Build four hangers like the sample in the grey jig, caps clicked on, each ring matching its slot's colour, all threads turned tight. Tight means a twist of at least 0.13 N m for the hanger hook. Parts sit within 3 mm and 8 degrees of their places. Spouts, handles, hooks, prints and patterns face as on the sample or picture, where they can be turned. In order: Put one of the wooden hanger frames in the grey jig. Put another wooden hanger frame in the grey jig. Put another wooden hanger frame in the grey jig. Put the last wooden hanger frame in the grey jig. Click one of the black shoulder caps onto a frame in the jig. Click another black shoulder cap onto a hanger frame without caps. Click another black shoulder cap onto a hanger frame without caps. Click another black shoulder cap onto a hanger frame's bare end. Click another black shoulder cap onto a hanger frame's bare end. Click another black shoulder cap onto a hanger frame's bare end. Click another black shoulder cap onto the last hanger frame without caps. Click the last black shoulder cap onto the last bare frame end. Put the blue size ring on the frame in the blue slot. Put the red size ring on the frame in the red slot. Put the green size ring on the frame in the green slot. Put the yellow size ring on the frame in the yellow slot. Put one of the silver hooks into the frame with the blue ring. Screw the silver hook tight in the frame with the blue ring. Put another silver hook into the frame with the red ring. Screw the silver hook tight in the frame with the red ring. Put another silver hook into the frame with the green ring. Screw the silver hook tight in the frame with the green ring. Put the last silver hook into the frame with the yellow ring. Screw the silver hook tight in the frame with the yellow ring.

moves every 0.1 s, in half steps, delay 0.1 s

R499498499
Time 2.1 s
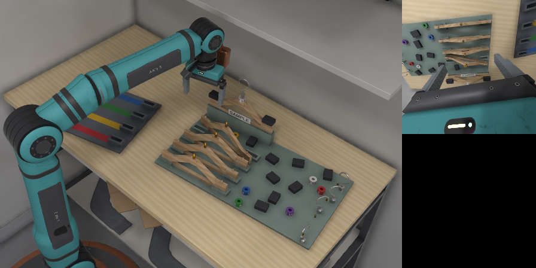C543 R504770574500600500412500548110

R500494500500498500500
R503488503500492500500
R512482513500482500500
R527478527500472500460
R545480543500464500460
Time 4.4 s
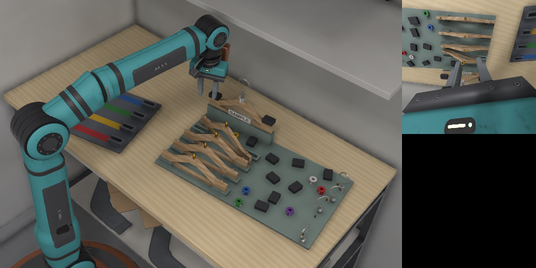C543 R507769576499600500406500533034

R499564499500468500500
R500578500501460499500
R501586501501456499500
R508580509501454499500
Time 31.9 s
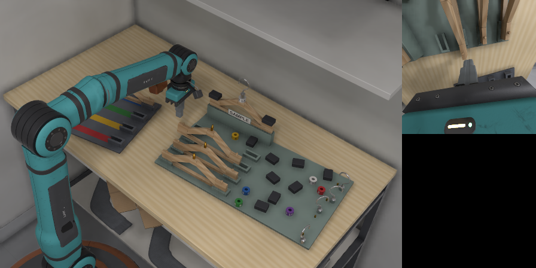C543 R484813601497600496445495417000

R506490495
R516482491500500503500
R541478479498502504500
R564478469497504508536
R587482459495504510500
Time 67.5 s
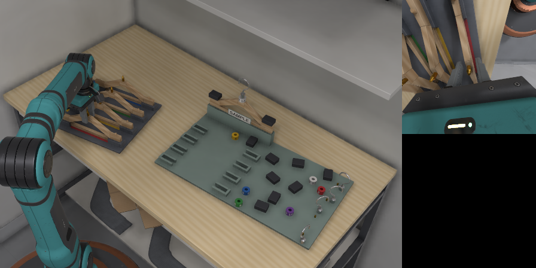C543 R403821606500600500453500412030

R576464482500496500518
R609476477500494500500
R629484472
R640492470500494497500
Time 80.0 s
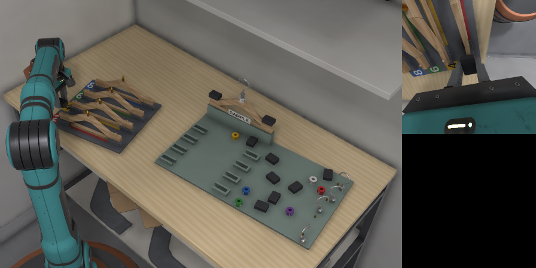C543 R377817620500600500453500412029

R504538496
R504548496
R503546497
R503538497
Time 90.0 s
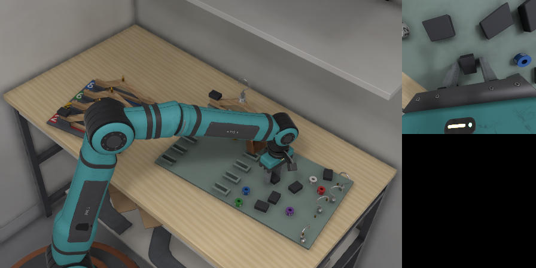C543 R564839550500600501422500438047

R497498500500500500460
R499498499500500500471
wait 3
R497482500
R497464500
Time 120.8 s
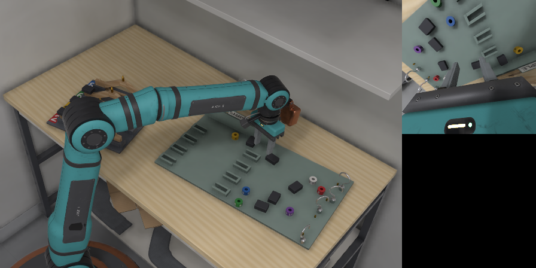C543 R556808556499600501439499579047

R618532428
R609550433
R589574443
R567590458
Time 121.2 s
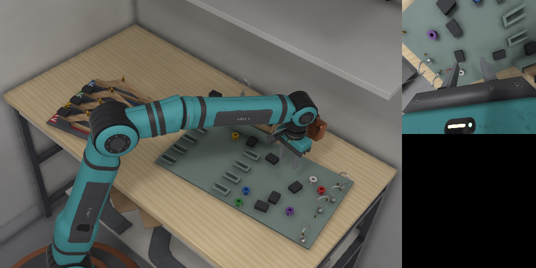C543 R576814544499600500439499579047

R541584474
R520564487
R506536495
hold
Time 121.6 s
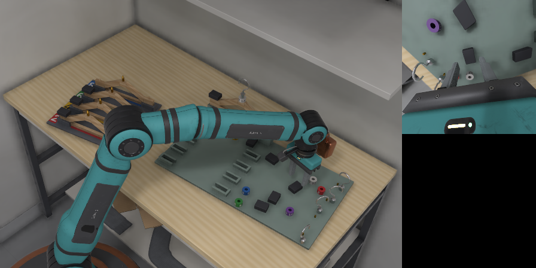C543 R583828540499600500439499579047

hold
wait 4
R496496498
R494496500
hold
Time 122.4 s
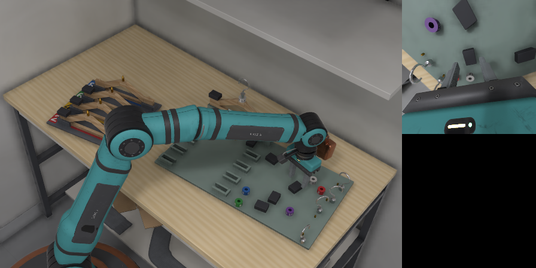C543 R583829540500600500439500579047

hold
hold
hold
R497506500
R497518500
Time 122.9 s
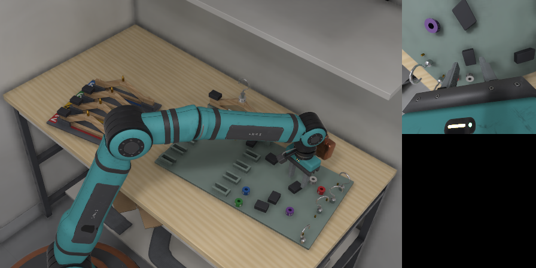C543 R582829540500600500439500579047

R496534501
R496546501
R496544501
R496538501
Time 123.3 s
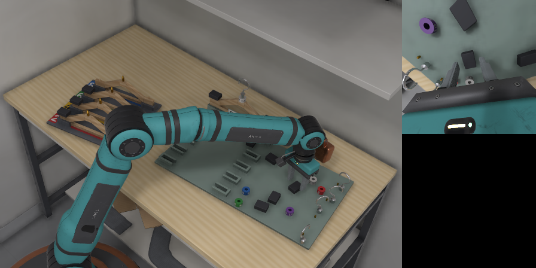C543 R582834540500600500439500579047

hold
R497508500
hold
hold
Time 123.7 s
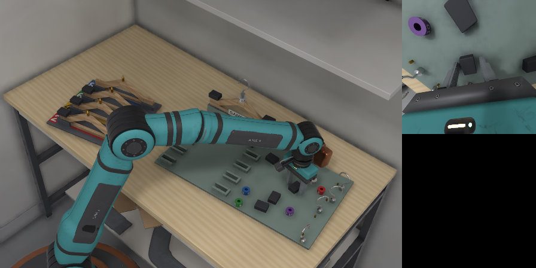C543 R582839540500600500439500579047

R499498499501500499460
R499498499501500499460
R499496499500500500464
hold
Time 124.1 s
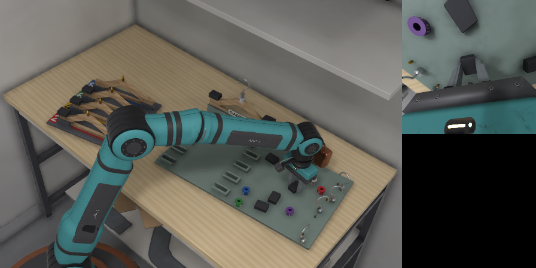C543 R582839540500600500439500579029

hold
hold
R497482500
R496462501
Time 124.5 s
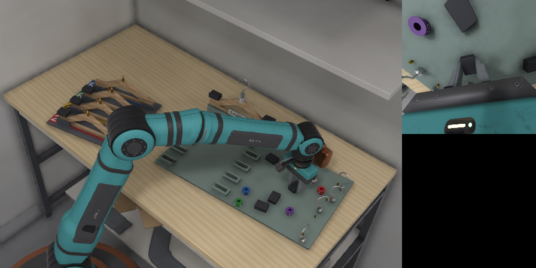C543 R582839540500600500439500579029

R487428504501508499500
R471400507501518499500
R443392517500528500500
R412400526500532500500
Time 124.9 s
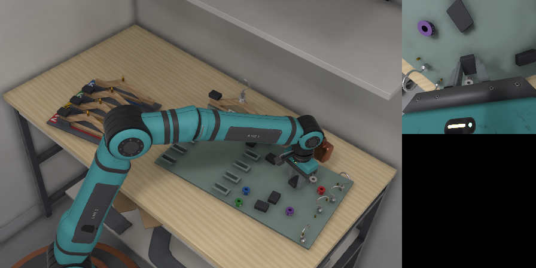C543 R581830541500600501442500581029

R386424536500532500500
R371446542500532500500
R362468544500530500500
R358482546500530500500
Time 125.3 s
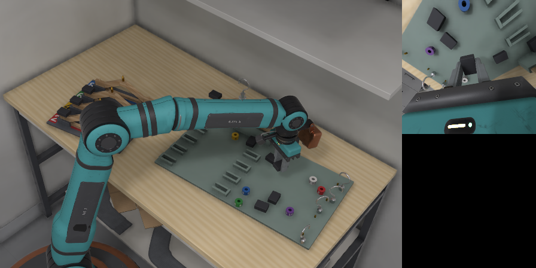C543 R565816546500600500458500591029

R356490544501528501500
R355494545501528501500
R356496547501526501500
R356496547500526500500
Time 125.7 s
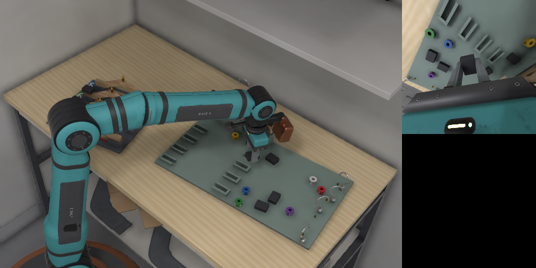C543 R542815554500600500473500596029

R355496545500526500500
R355498545501526501500
R355498545501526501500
R355498545501528501500
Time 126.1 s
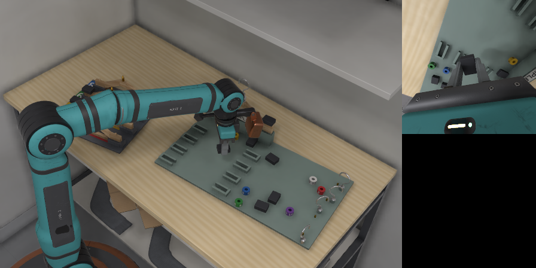C543 R518814562501600500488500599029

R355496545501528501500
R355496545501526501500
R356496547501526501500
R356498547500526503500
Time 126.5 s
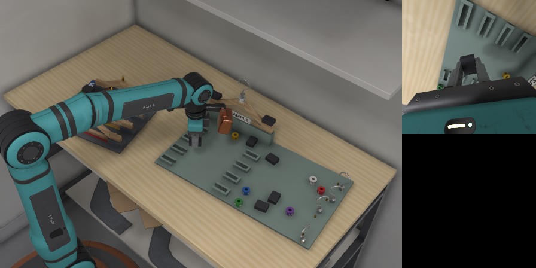C543 R495814570501600500504500600029

R356498547500526503500
R358498546501526501500
R356498547501526501500
R355496545501528501500
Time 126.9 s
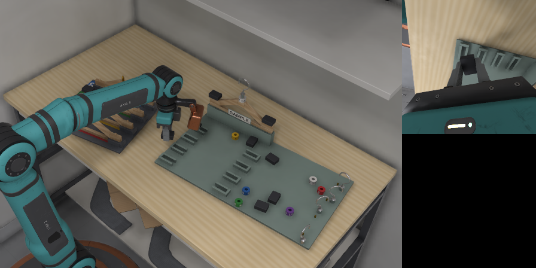C543 R472815578500600500519500598029

R356498547501528501500
R358500546501526501500
R360502546501526501500
R369506540500524503500
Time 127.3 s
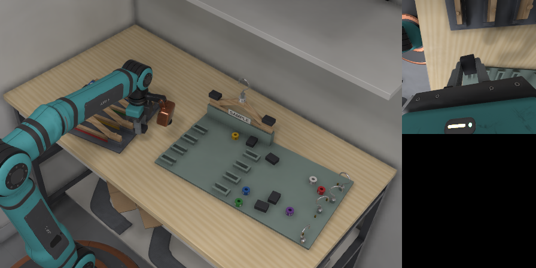C543 R448815585501600500534500594029

R395508533500522503500
R427510523500516503500
R458508514
R481504506501504501500
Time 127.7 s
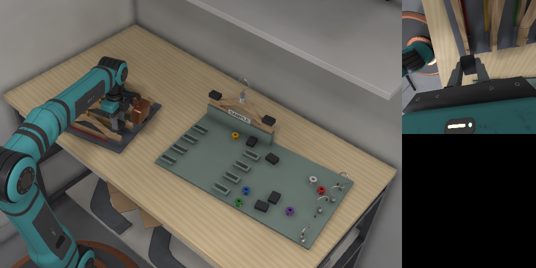C543 R430816591500600500546500589029

hold
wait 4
R501500499
hold
hold
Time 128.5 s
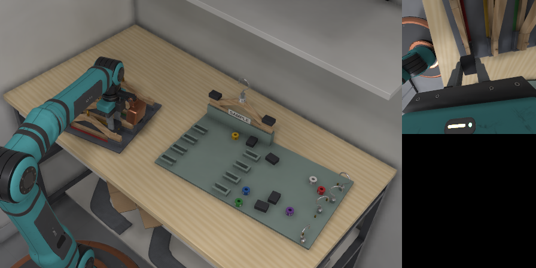C543 R428817592500600500547500588029

hold
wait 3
R499508499
R500520497
R500536497
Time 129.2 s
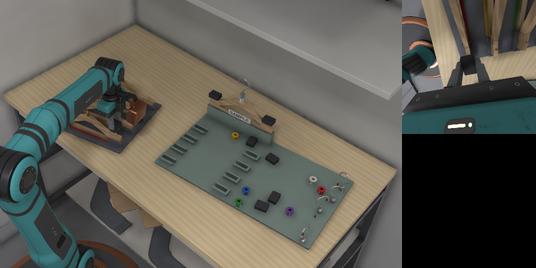C543 R428817592500600500547500588029

R500546497
R499544499
R499538499
R499534499
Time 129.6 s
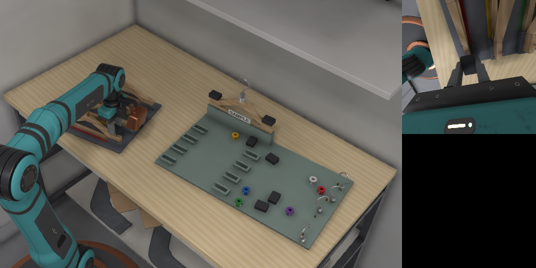C543 R428824592500600500547500588029

R499534499
R499534499
R500536500
hold
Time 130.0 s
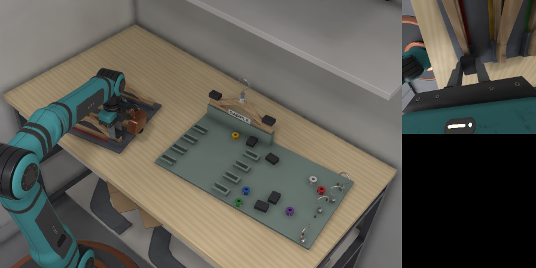C543 R428828592500600501547499588029

R499536499
hold
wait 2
R500524500
R500512500
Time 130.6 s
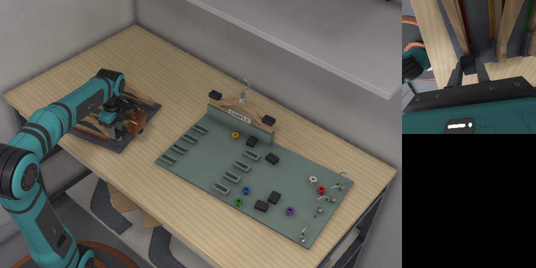C543 R428828592500600501547499588029

R500500500
R500490500
R500486497
hold
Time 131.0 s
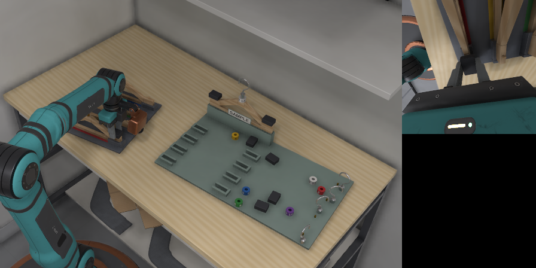C543 R428828592500600500547500588029

hold
R499494499
hold
hold
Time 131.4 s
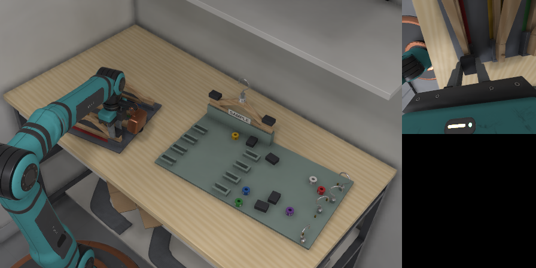C543 R428827592500600500547500588029

hold
R500504497
R499508499
R499508499
R499502499500500500518
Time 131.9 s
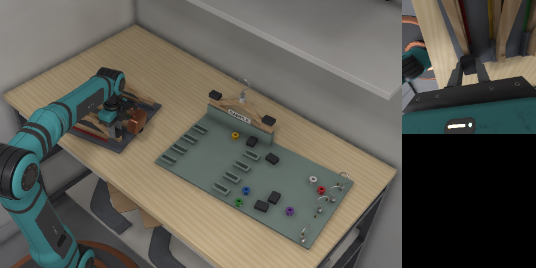C543 R428828592500600500547500588029

hold
hold
hold
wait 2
R501486499
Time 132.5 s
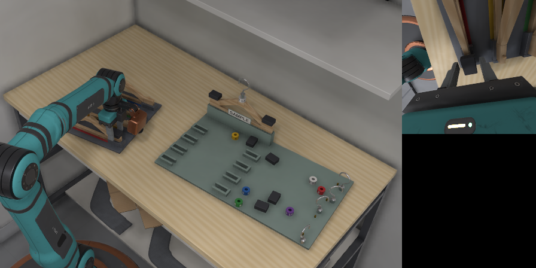C543 R428828592500600500547500588047

R501472499
R510464496500502500500
R524462494
R557468491500504500500
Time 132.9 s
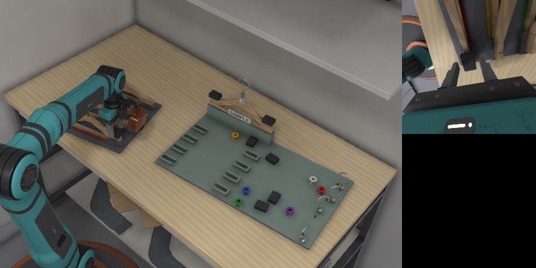C543 R429824592500600500548500588047

R588474487500506500500
R614484483500508500500
R628488481500508500500
R637492478501508499500
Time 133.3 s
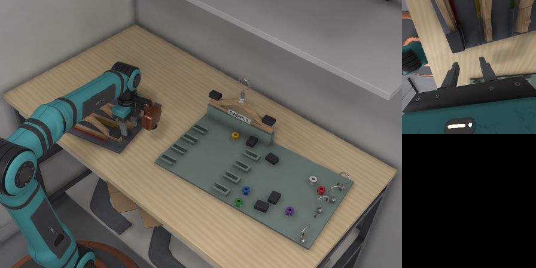C543 R443821590499600500550500586047

R640496478500508497500
R643498478500508497500
R643500478499508499500
R643500478499508499500
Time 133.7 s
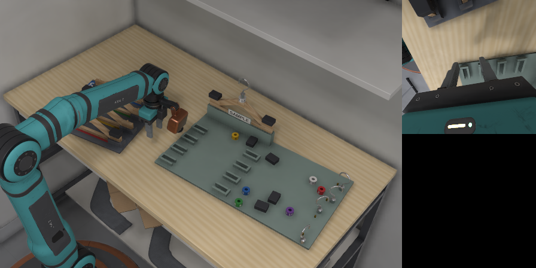C543 R466820587499600501554500584047

R641500477499508499500
R640498478500508497500
R640498478500508497500
R641498480499508499500
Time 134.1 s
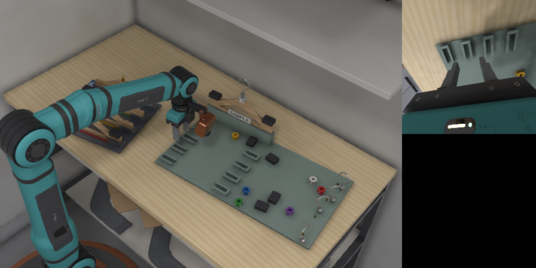C543 R489820584499600501558500581047

R641498480499508499500
R641500480499508499500
R640500478500508497500
R640498478500508497500
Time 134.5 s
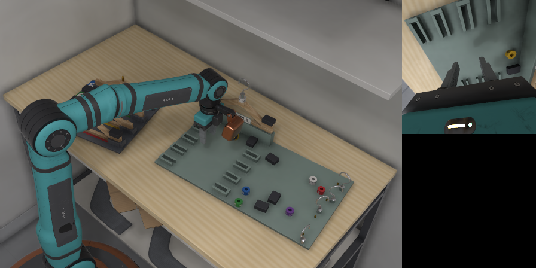C543 R512820580499600500562500579047

R640498478499508499500
R640500478499508499500
R640502481500508500500
R638506480501508499500
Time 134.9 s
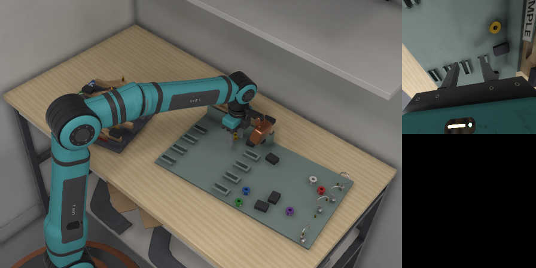C543 R535820577499600500565500576047

R635510480501508499500
R628520481499508499500
R615530484499508499500
R584536488
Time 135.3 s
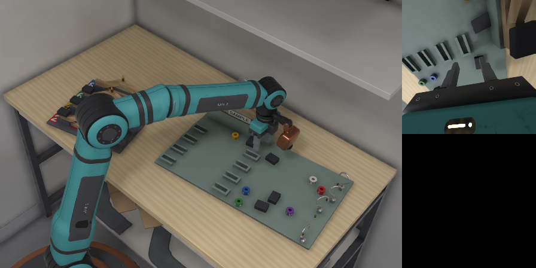C543 R558823574499600501568500573047

R550536492500504497500
R520522495
R506510497
hold
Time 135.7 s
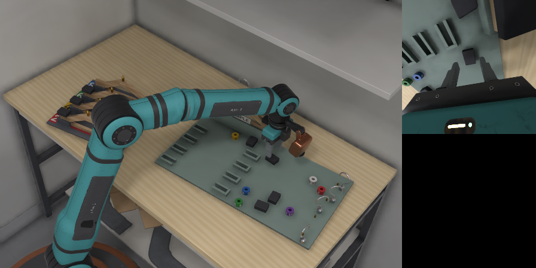C543 R566828572500600500570500571047

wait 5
R496496498
hold
hold
R497496500
hold
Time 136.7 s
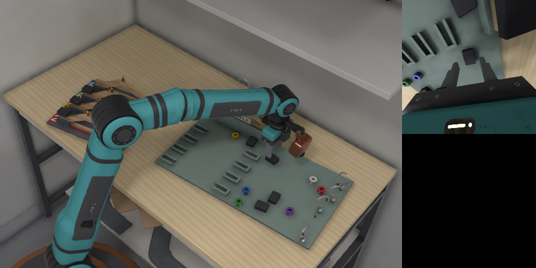C543 R566828572500600500570500571047

hold
R497506500
R497518500
R497536500
R497548500500502500500
R497548500
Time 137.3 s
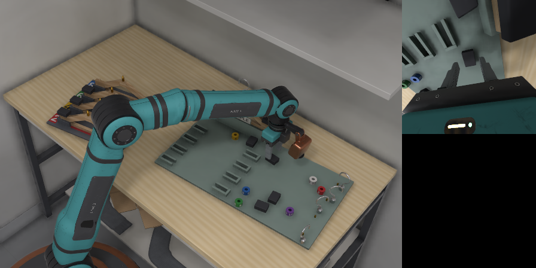C543 R566831572500600500570500571047

R497538500
R499522499500500500500
hold
hold
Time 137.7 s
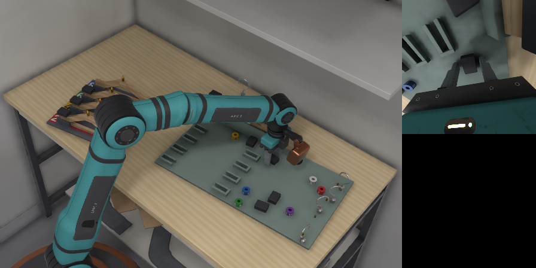C543 R566838573500600500571500571047

hold
R497496500500500500460
R497496500500500500460
R497496500500500500460
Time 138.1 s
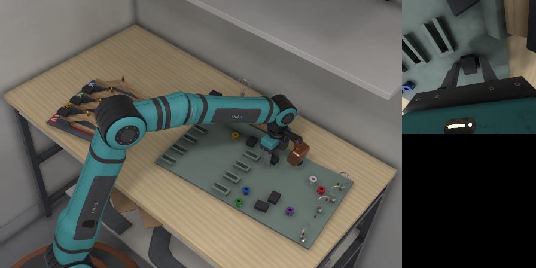C543 R566839572500600500571500571043

R497496500500500500490
R497496500500500500490
R499498499500500500490
R499498499
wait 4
R497482500
R497462500
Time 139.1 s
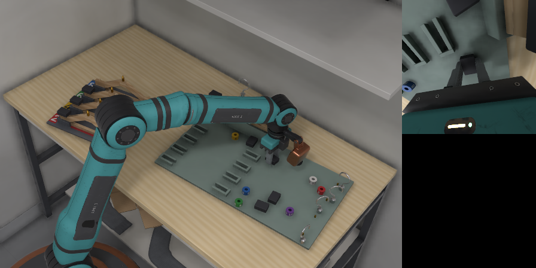C543 R566839572500600500571500571029

R489428502500498500500
R476404506500494500500
R446394514500492500500
R416400520500490500500
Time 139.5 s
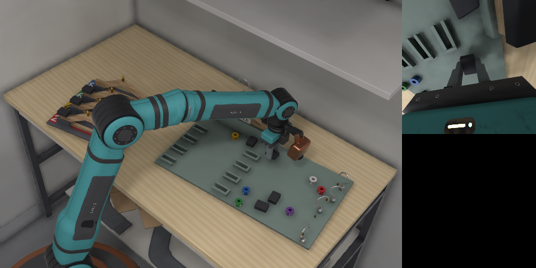C543 R565830573500600500570500572029

R388422529500490500500
R371444533500490500500
R362466536500492500500
R358480537501492501500
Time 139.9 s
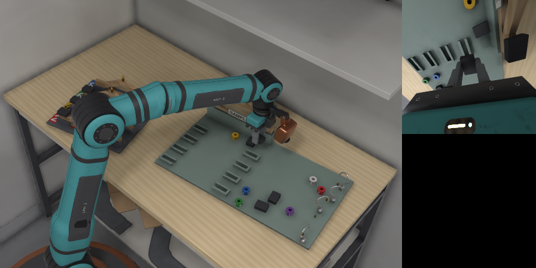C543 R550817577500600500566500575029

R358488537501492501500
R357494538501492501500
R355496537500492500500
R355498537500492500500
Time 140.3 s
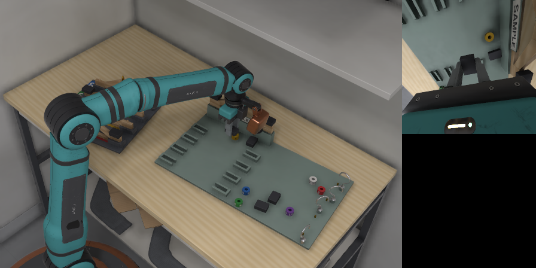C543 R527814584500600500562500578029

R355496537500492500500
R358496537501492501500
R357496538501492501500
R357498538501492501500
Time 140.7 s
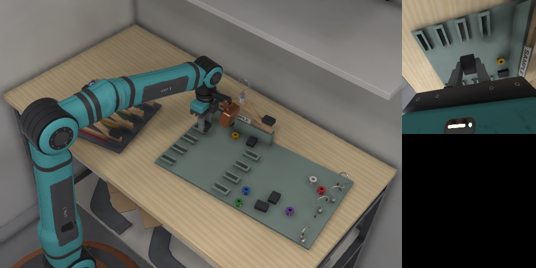C543 R503814590500600500559500581029

R357498538501492501500
R357498538501492501500
R355498537501492501500
R355496537501492501500
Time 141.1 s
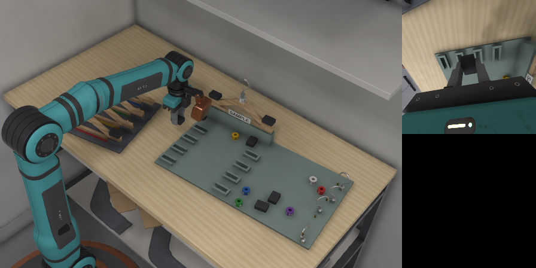C543 R480814597500600500555500584029

R357498538501492501500
R357500538501492501500
R361504537501492501500
R371506533501492501500
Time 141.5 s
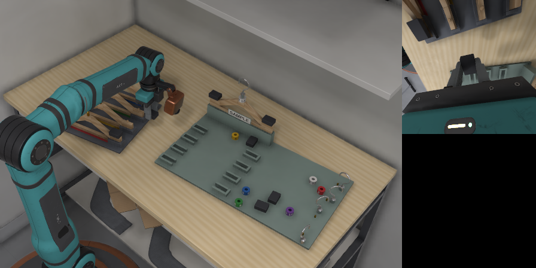C543 R457814603500600500551500586029

R398508528
R428510519500496503500
R461508511
R483504505
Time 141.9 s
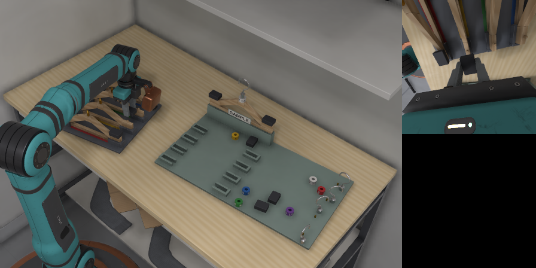C543 R439816608500600500548499588029

hold
hold
R499498499
hold
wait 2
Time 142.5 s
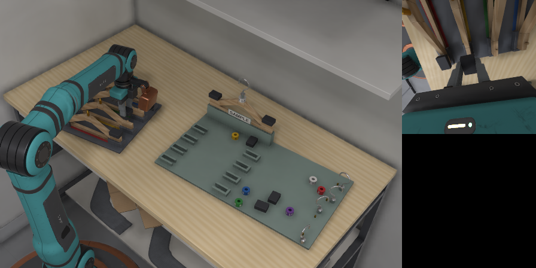C543 R437817609499600500548500588029

R500498497
hold
hold
R501498499
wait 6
R499508499
R500522497
